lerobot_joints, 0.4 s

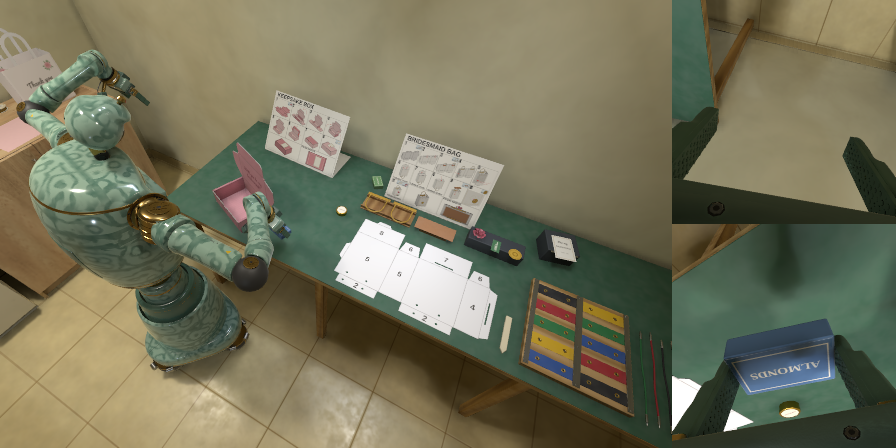R joints 81 83 -87 136 83 -83 85, 403 -341 122, 36 -2 -93, 6 100 1, 74. L joints 102 100 -65 120 127 -113 68, 386 496 334, 44 9 -90, -20 98 0, 104. Torso joints 305. Base. Camera -58 -972 1109, 49 38 -78, 65 -76 3
{"right_j1.pos": 80.7, "right_j2.pos": 83.3, "right_j3.pos": -87.0, "right_j4.pos": 135.8, "right_j5.pos": 83.3, "right_j6.pos": -83.1, "right_j7.pos": 85.4, "right_grip.pos": 68, "left_j1.pos": 101.9, "left_j2.pos": 99.6, "left_j3.pos": -65.2, "left_j4.pos": 119.7, "left_j5.pos": 126.7, "left_j6.pos": -112.7, "left_j7.pos": 68.4, "left_grip.pos": 95, "t1.pos": 304.7, "forward.pos": 0.0, "left.pos": 0.0, "turn_left.pos": 0.0}

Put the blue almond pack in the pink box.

{"right_j1.pos": 85.3, "right_j2.pos": 66.8, "right_j3.pos": -94.1, "right_j4.pos": 142.2, "right_j5.pos": 87.3, "right_j6.pos": -99.3, "right_j7.pos": 115.2, "right_grip.pos": 65, "left_j1.pos": 101.9, "left_j2.pos": 99.6, "left_j3.pos": -65.3, "left_j4.pos": 119.7, "left_j5.pos": 126.6, "left_j6.pos": -112.6, "left_j7.pos": 68.3, "left_grip.pos": 95, "t1.pos": 305.0, "forward.pos": 0.0, "left.pos": 0.1, "turn_left.pos": 0.0}
